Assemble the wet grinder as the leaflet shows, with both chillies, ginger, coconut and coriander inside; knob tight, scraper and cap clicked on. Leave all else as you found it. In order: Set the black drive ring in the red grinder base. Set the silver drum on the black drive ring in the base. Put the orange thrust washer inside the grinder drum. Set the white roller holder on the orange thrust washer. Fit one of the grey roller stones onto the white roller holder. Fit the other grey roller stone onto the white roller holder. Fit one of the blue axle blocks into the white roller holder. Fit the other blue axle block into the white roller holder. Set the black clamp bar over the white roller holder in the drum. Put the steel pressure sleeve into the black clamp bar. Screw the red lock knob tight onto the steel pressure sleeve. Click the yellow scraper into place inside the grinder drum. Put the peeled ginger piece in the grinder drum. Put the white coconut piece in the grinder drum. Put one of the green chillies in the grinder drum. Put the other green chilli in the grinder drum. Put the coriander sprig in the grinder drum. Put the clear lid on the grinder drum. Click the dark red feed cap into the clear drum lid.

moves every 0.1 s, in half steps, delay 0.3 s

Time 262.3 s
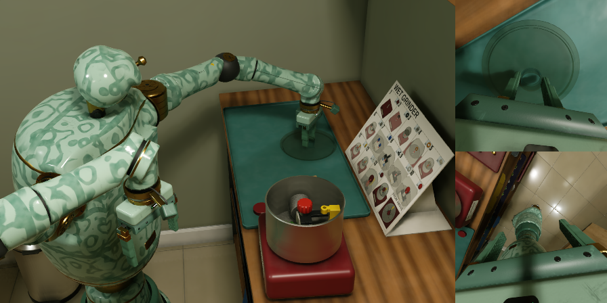C534 R450692451500600500439500421110e395638404 L557762644500600500445500417043e488685640

L484426390498528502500e502474498
L482428389498528502500e510476492
L482430387500530502500
L482428387500530502500
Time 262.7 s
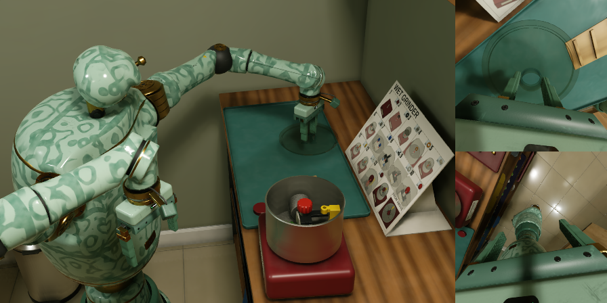C534 R450692451500600500439500421110e395638404 L554745627501600500433501426043e484680644

L482428387498528502500
L482428387498528502500
L484428386500528500500
L484428386500530500500e538456447
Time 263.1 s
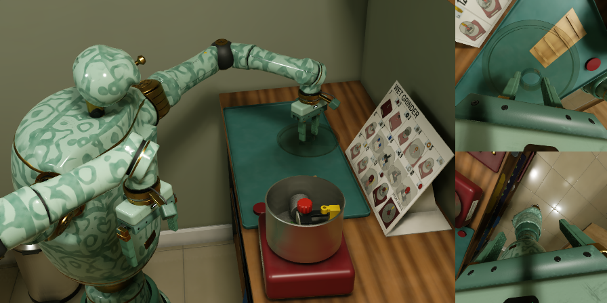C534 R450692451500600500439500421110e395637404 L550731603500600501419501441043e486675641

L482428385500530500500e538450441
L482432387498528500500e536454437
L482438385498528500500e534456431
L482452381500530500500
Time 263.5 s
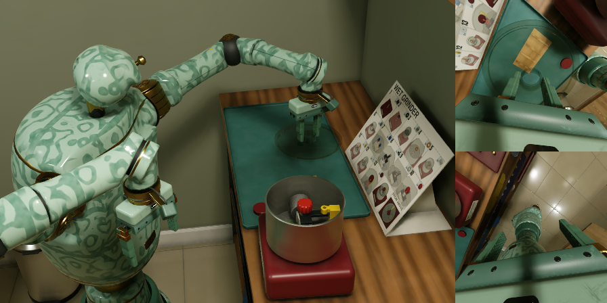C534 R450692451500600500439500421110e395637404 L547716580501600501409501460043e494668633

L482466375500532500500
L481482371500534500500
L479492371498534500500
L479498371498532500500
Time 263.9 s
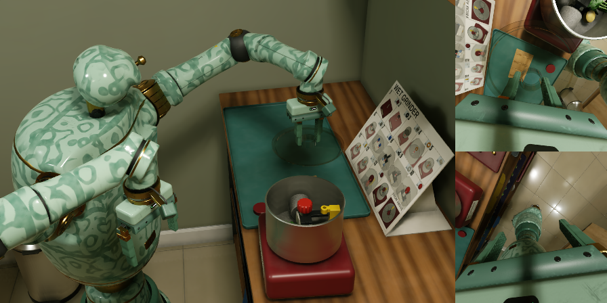C534 R450692451500600500439500421110e395637404 L543705555500600501402501480043e501658617

L482498373498532500500
L482498377498532498500
L482500389498528498500
L487514424498518498500
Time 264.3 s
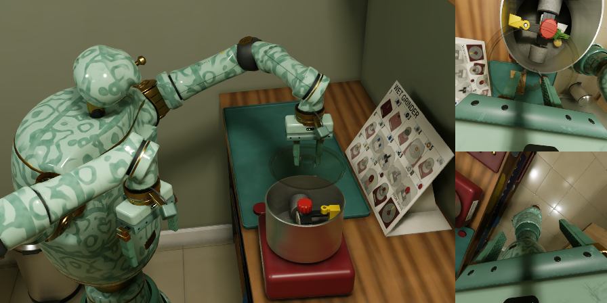C534 R450692451500600500439500421110e395637404 L538703527499600501400499504043e507655596

L495524462498510498500
L500520488
hold
L500500500500500500500
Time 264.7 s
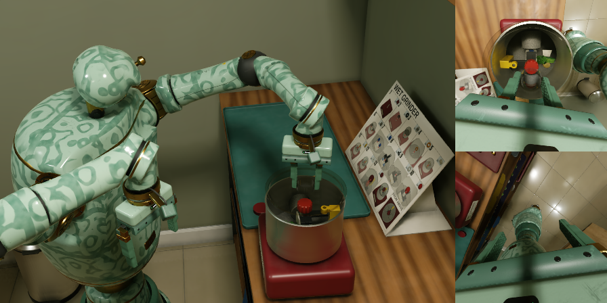C534 R450692451500600500439500421110e395637404 L535705507500600500402500522043e509656576

hold
hold
hold
hold
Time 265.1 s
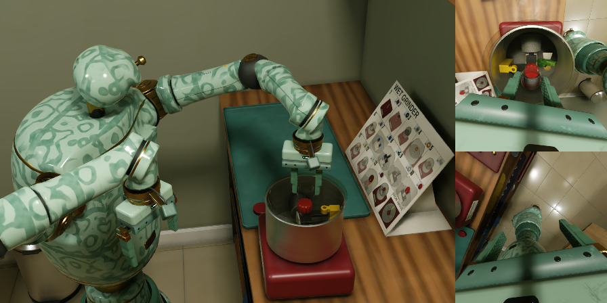C534 R450692451500600500439500421110e395638404 L535707506500600500403500523043e509658575

L498498504
hold
hold
hold
hold
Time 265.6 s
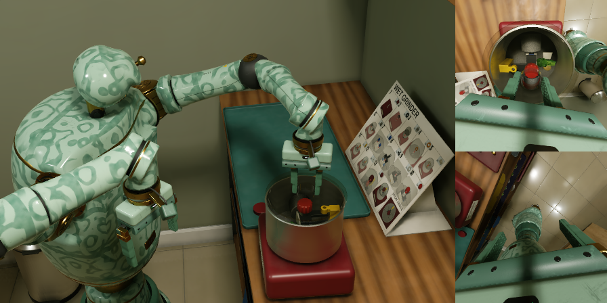C534 R450692451500600500439500421110e395638404 L535707507500600500403500523043e509658575

L496502502
L496506506
L496508506500500502500
L498508502
L498508500
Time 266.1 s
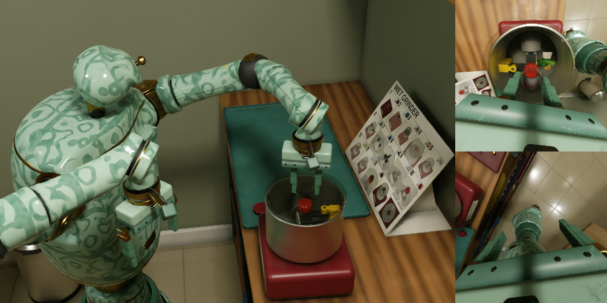C534 R450692451500600500439500421110e395638404 L534707507500600500403500523043e509658575

L498510500
L500510500
L500510502
L500512502
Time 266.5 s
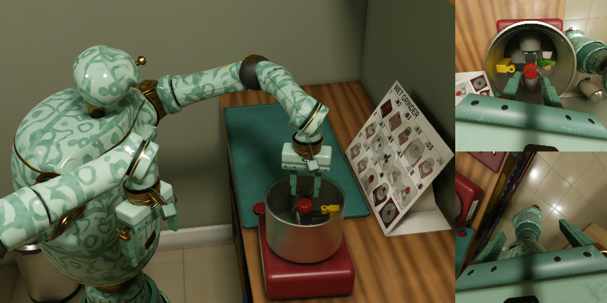C534 R450692451500600500439500421110e395638404 L534709507499600500403500523043e510659576

L500496502502500500500
hold
hold
hold
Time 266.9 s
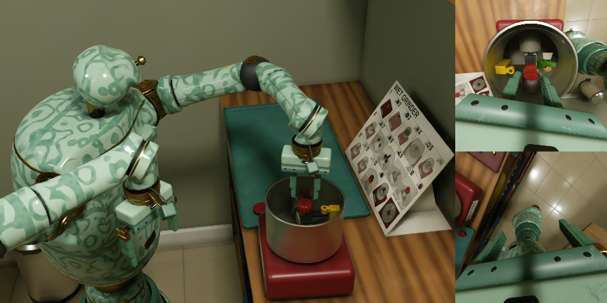C534 R450692451500600500439500421110e395638404 L534711507500600499403500522043e510661577

hold
hold
L500498502500500500512
hold
hold
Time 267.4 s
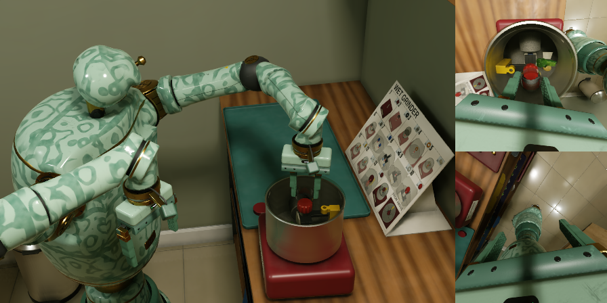C534 R450692451500600500439500421110e395638404 L534710507500600500403500523043e510660576

L498500500
L498486500
L498456500
L489442520500502500500
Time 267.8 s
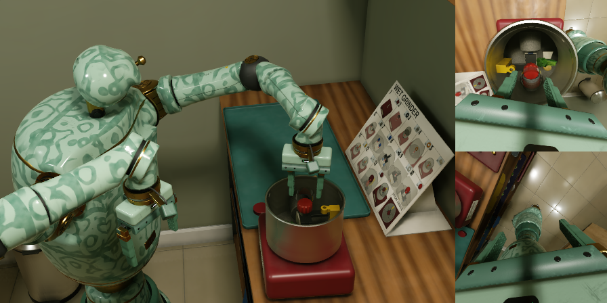C534 R450692451500600500439500421110e395638404 L534710508499600500403499523055e510660576

L470458563500506500500
L454482604500510500527
L446494622500512500500
L444500624500512502500
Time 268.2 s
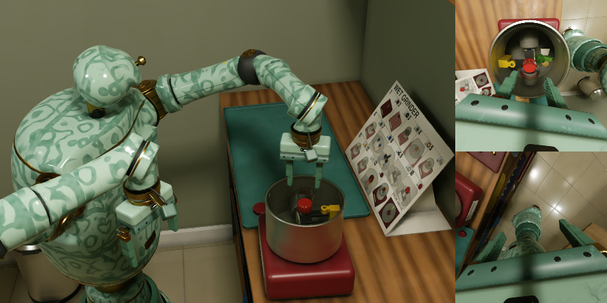C534 R450692451500600500439500421110e395638404 L533702510500600500403500524055e509656577

L442500622502512502500
L448518610502512502500
L459558587502508502500
L470596565502506502500
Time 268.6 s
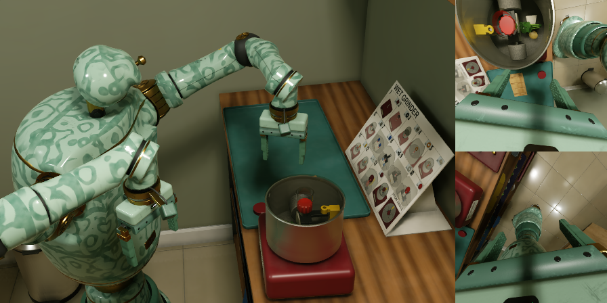C534 R450692451500600500439500421110e395638404 L522701535501600499405501532082e506655603

L476616551
L479622543500504502500
L479624541500504502500
L479620541500504500500
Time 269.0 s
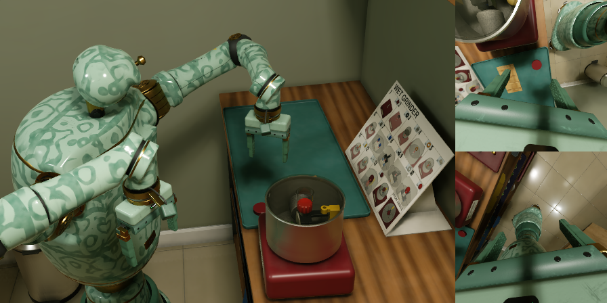C534 R450692451500600500439500421110e395638404 L515715552501600500407501537082e500663622

L481614539500504500500
L485598531500504500500
L493572518
L496542506
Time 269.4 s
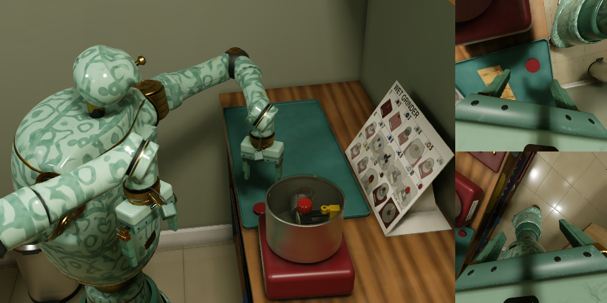C534 R450692451500600500439500421110e395638404 L511741561500600500408500540082e496678631

L498518502
hold
hold
hold
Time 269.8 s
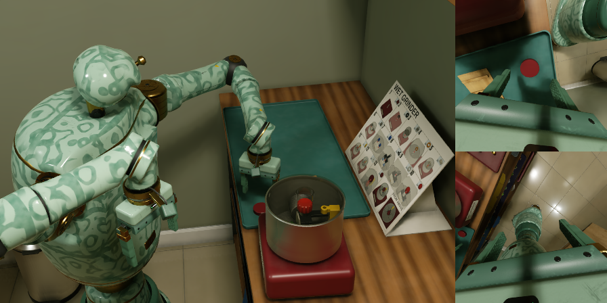C534 R450692451500600500439500421110e395638404 L510755564499600500409500541082e494685634

hold
hold
L500498498
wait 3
L502522498500500498488
